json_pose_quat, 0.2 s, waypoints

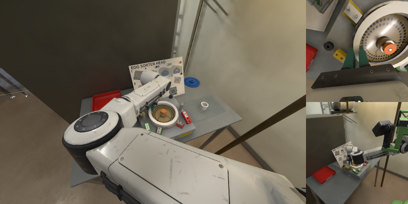R 859 -43 932, 0 0 -100, -78 -62 0, 16. Base. Camera 509 154 1444, 57 -35 -75, -52 -85 0
{"arm": {"position": [0.859, -0.043, 0.932], "rotation": [0.001, -0.901, 0.434, 0.000], "gripper": 0.016}, "base": [0.000, 0.000, 0.000]}

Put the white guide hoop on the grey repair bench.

{"arm": {"position": [0.859, -0.043, 0.938], "rotation": [0.000, -0.901, 0.434, 0.001], "gripper": 0.000}}
